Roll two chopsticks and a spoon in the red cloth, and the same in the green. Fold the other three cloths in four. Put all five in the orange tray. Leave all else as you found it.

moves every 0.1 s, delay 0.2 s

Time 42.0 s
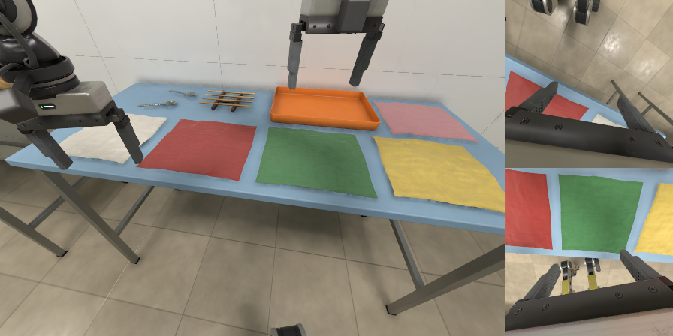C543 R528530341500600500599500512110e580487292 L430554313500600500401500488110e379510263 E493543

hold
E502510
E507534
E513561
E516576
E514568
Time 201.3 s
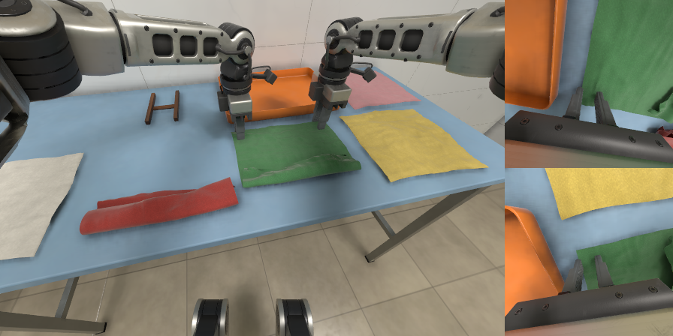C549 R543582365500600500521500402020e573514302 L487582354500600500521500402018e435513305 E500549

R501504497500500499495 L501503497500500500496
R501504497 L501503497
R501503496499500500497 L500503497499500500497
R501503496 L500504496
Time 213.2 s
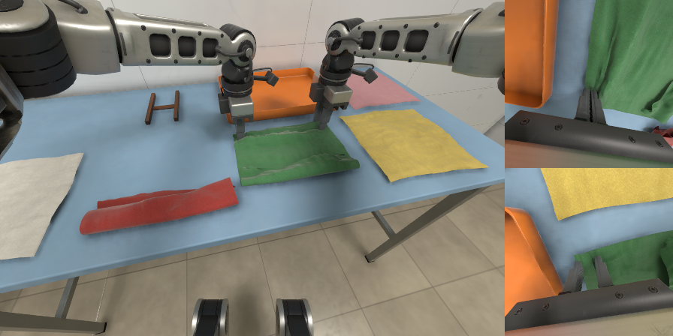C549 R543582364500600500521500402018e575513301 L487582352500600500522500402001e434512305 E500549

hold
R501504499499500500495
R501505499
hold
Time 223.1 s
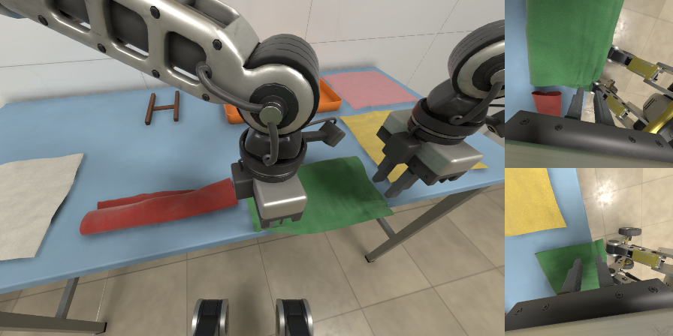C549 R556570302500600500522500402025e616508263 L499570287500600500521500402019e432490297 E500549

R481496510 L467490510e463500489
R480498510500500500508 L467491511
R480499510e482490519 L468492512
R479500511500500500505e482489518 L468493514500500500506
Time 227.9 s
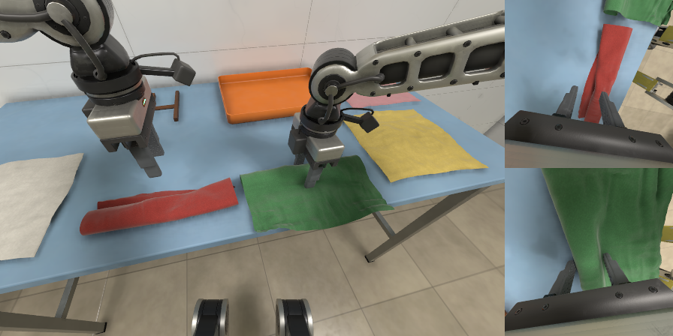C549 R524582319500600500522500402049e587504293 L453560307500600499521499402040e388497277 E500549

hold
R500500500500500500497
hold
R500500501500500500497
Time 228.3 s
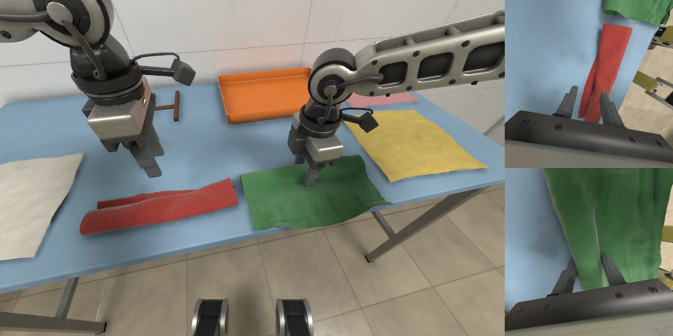C549 R524582319500600500522500402043e587504293 L453560307500600499521499402040e388497277 E500549

hold
R500500500500500500497
hold
hold
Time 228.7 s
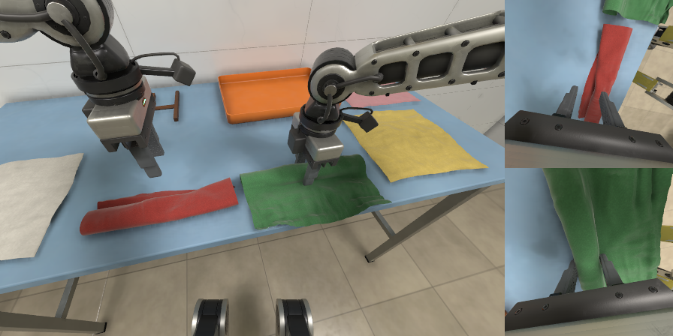C549 R524582319500600500522500402037e587504293 L453560307500600499521499402040e388497277 E500549

R500500501500500500497
hold
R500500500500500500497
hold
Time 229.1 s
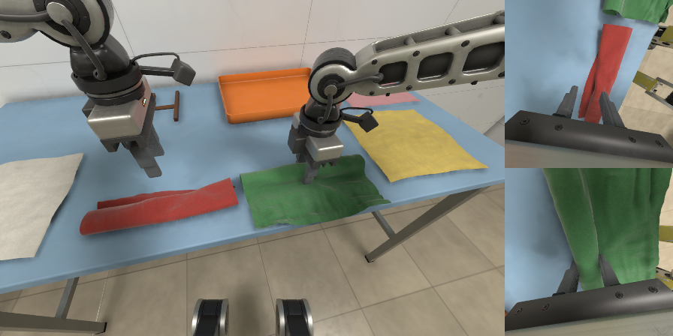C549 R524582319500600500522500402034e587504293 L453560307500600499521499402040e388497277 E500549

hold
hold
R500500500500500500497
hold
R500500501500500500497
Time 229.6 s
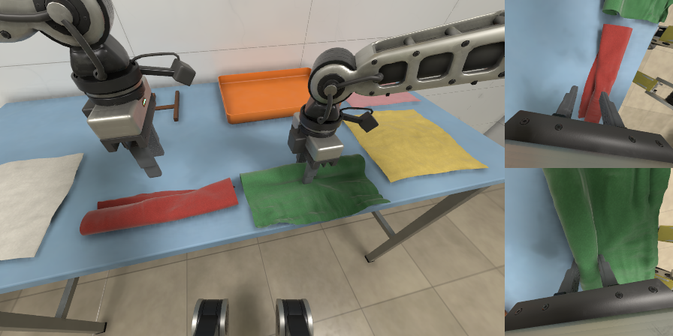C549 R524582319500600500522500402028e587504293 L453560307500600499521499402040e388497277 E500549

hold
hold
hold
R500501500500500500497
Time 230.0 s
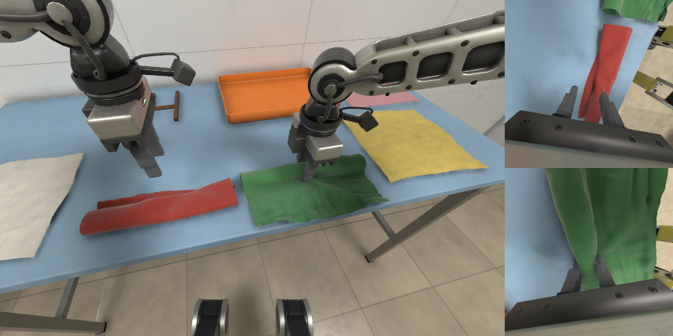C549 R524582319500600500522500402026e587504293 L453560307500600499521499402040e388497277 E500549

hold
R500500500500500500497
hold
R500500500500500500497
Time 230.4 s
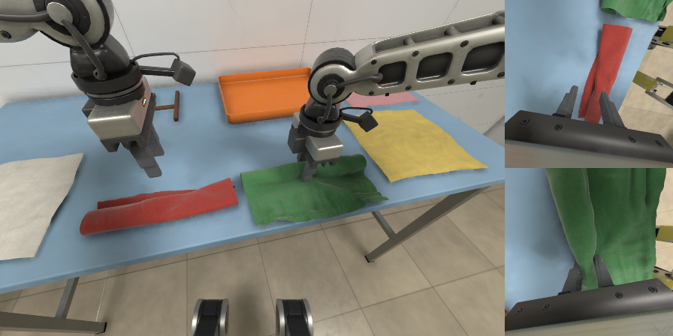C549 R524582319500600500522500402020e587504293 L453560307500600499521499402040e388497277 E500549

hold
R500500500500500500497
hold
R500501500500500500497
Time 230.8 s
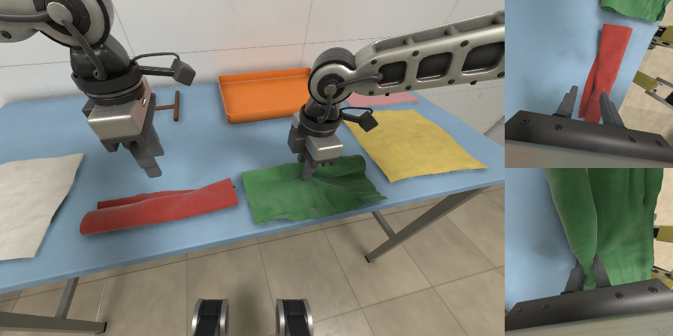C549 R524582319500600500522500402016e587504293 L453560307500600499521499402040e388497277 E500549

hold
hold
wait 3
R500498500501500500500
R499495501
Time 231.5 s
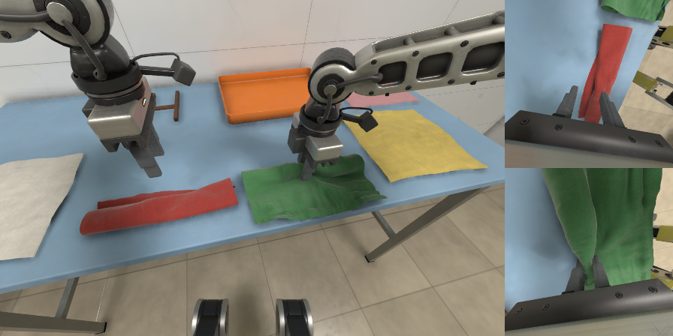C549 R524582319500600500522500402016e587504293 L453560307500600499521499402040e388497278 E500549

R499491502502500500500
R499488503502500501500
R500487504502500501500
R500486505502500500500
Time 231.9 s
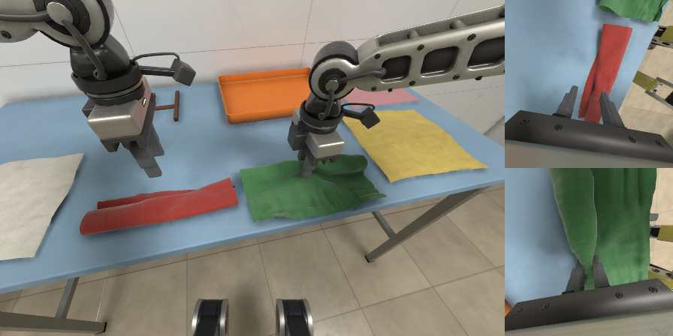C549 R523579320500600502521502402015e587503292 L453560307500600499521499402040e388497277 E500549

R499485506503500500500
R498484507504500501500
R498482510505500501500
R498481512505500501500
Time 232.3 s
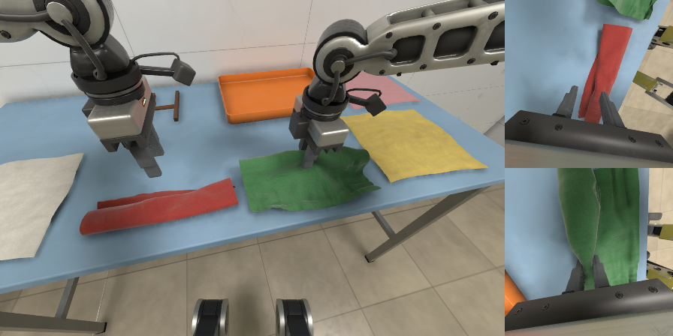C549 R523573322499600506522506403015e588501291 L453560307500600499521499402040e388497277 E500549

R498481514505500501500
R498482516505500501500
R497484517505500501500e497492498
R496487517505500501500e496493499
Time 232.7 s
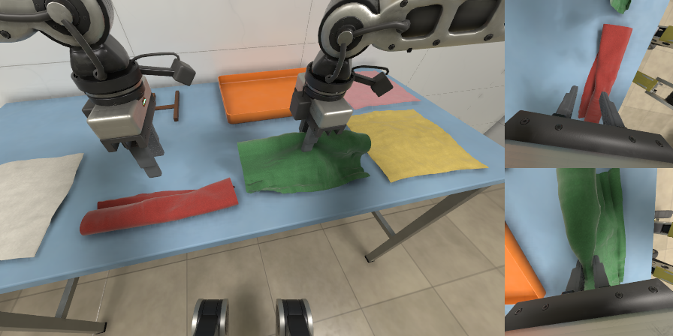C549 R522565327498599513521513403015e588498290 L453560307500600499521499402040e388497277 E500549

R496488518506500501500e496495500
R497490519507500501500e496497501
R497491520507500502500
R496493520506500502500
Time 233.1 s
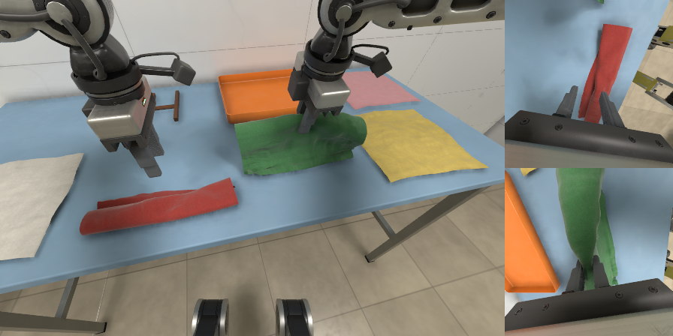C549 R521560335496598521521521405015e586495290 L453560307500600499521499402040e388497277 E500549

R497495516505500501500
R498497512504500501500
hold
R499500502
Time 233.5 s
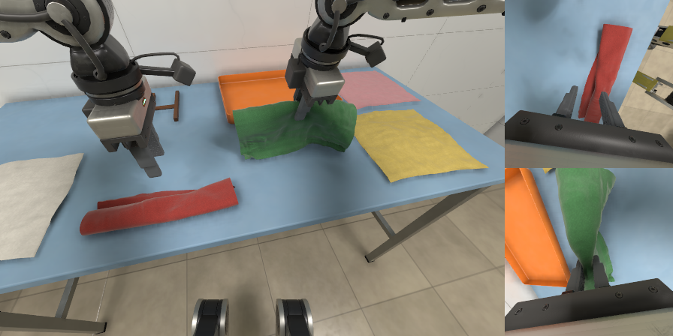C549 R520557343494595530520530407015e585495290 L453560307500600499521499402040e388497277 E500549

hold
hold
hold
R501502497
R502505493499500499500
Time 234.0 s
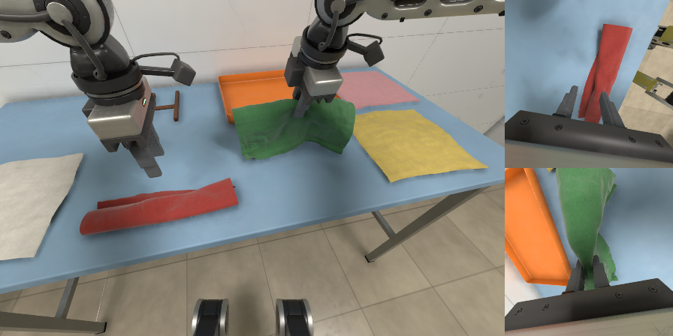C549 R519557343493595530520531407015e585495291 L453560307500600499521499402040e388497277 E500549

R503508490
R503510488499500500500
R503510486498500500500
R503509485496500499500
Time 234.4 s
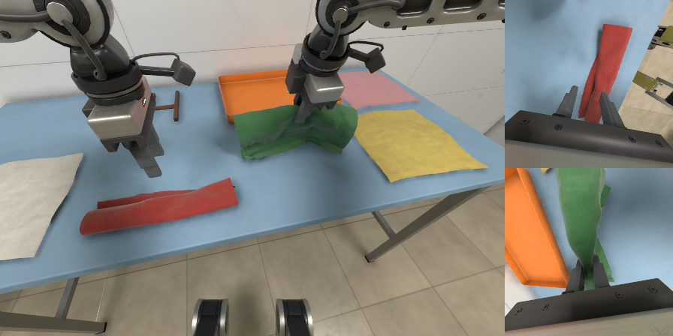C549 R520560340494596529521530407015e586496290 L453560307500600499521499402040e388497277 E500549

R503508484495500499500
R504508484494500499500
R504507484494500499500
R503507484495500499500
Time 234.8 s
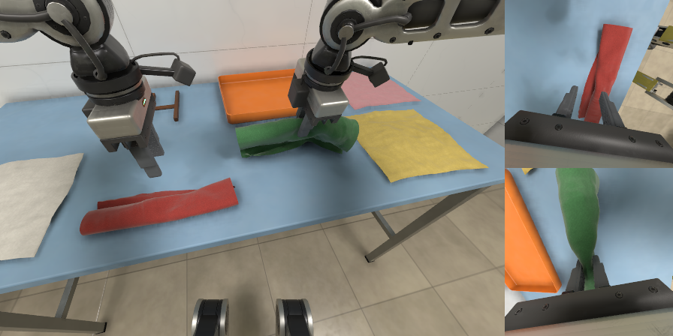C549 R522564333495597523521523405015e588497289 L453560307500600499521499402040e388497277 E500549

R503507484495500498500e501498498
R504508485494500498500
R503507485492500498500
R503508486489500498500
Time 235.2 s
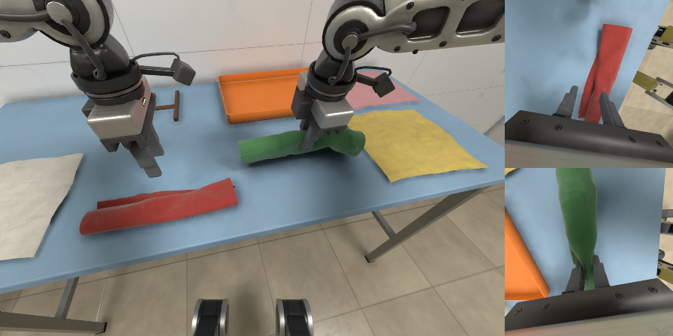C549 R523566327497599516521516404015e589497289 L453560307500600499521499402040e388497277 E500549

R503508487488500498500
R503509487488500497500
R503509487488500497500
R502509488487500497500
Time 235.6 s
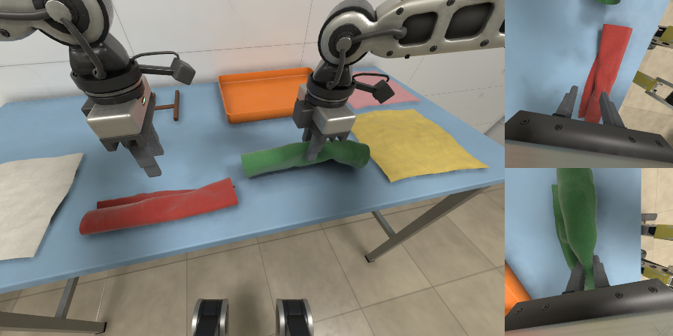C549 R525570321500600500521500402015e588499290 L453560307500600499521499402040e388497277 E500549

R502508489487500497500
R502507490488500497500
R502506491488500498500
R502506492488500498500
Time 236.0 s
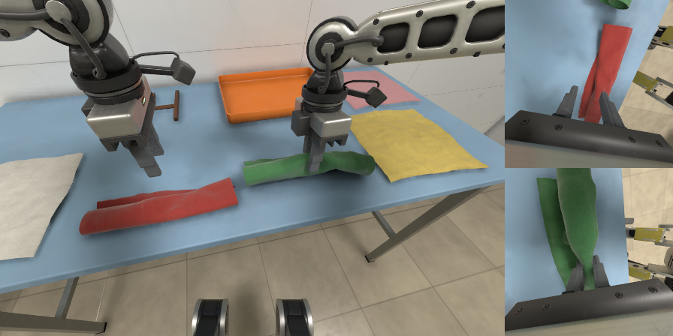C549 R525573316505598481521481404015e585502293 L453560307500600499521499402040e388497277 E500549

R502506492488500497500
R502505493488500497500
R501504495488500497500
R501504496488500497500e487507508
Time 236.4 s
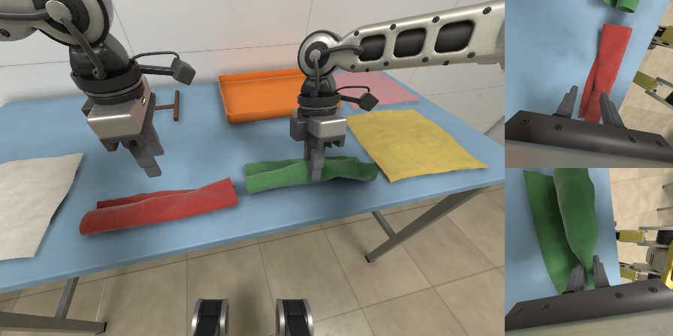C549 R526576312509592462520461410015e581507297 L453560307500600499521499402040e388497277 E500549

R500504498488500497500e486507508
R500503500487500497500
R500502501487500498500
R500502501488500498500
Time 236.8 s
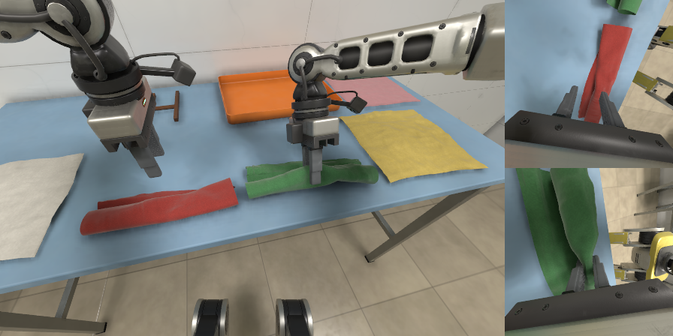C549 R527578311513583446518444419015e575511300 L453560307500600499521499402040e388497278 E500549

R500501501488500497500
R499501502488500497500
R499501502491500498500
R500501501494500498497
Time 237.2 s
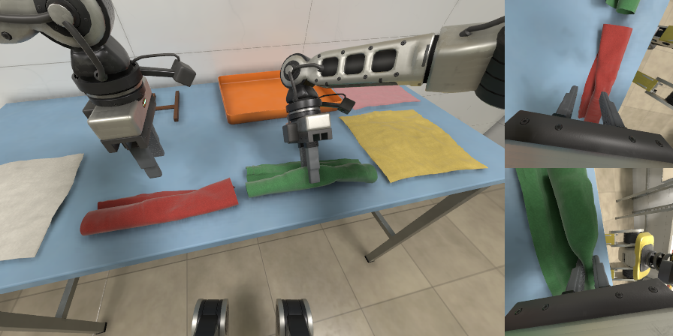C549 R526579312515571431515430431015e569517303 L453561307500600499521499402040e388497278 E500549

hold
R500500500499500500500
hold
hold
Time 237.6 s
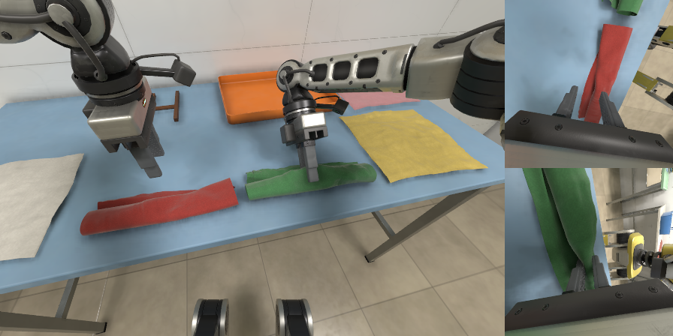C549 R526579312516567427514426435015e567519304 L453560307500600499521499402040e388497277 E500549

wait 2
R500499499
R500499498
R501498497
R501498497500500500511
R501497498
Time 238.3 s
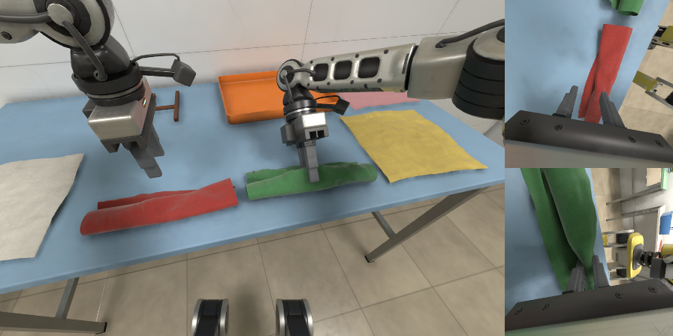C549 R526578311516567427514426435015e567519304 L453560307500600499521499402040e388497277 E500549

R500497498500500500521
R500498499
R500500500
R500499501501500500503
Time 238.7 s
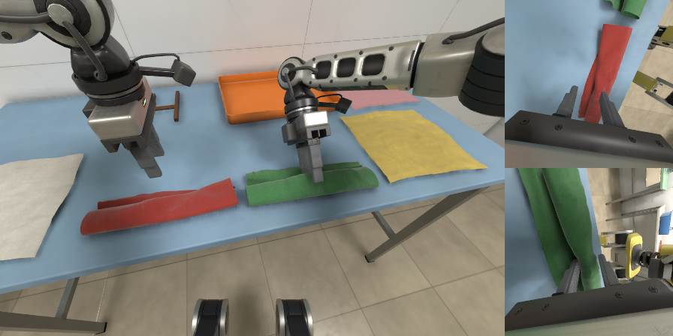C549 R527577310516567427514426435035e568518304 L453560307500600499521500402040e388497278 E500549

R500498502502500500500
R499499504503500501500
R498498507503500501500
R498498509503500501500
